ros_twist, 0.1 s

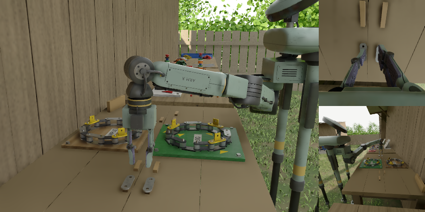R 666 497 76, 0 0 -100, -100 0 0, 34. Base. Camera 529 1217 412, 11 -96 -25, -99 -12 0

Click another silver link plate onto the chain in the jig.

twist: {linear: {x: 0.000, y: 0.000, z: 0.000}, angular: {x: 0.00, y: 0.00, z: 0.00}}
gripper: {position: 0.034}
cmd_vel: {linear: {x: 0.025, y: 0.139}, angular: {z: -0.09}}
